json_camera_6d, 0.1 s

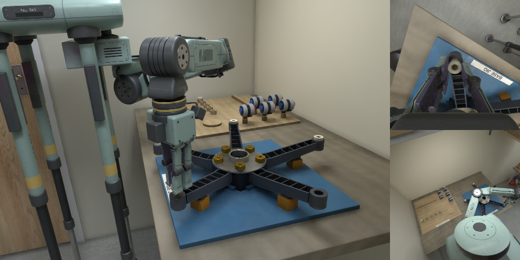R -38 102 588, 6 94 35, -69 -22 69, 23. Base. Camera 419, -6 -94 -35
{"arm": {"position": [-0.038, 0.102, 0.588], "rotation": [-0.723, 0.280, -0.632, -0.689, -0.217, 0.692], "gripper": 0.023}, "base": [0.000, 0.000, 0.000]}

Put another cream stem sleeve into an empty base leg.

{"arm": {"position": [-0.038, 0.112, 0.592], "rotation": [-0.723, 0.279, -0.632, -0.689, -0.217, 0.692], "gripper": 0.000}, "base": [0.000, 0.000, 0.000]}
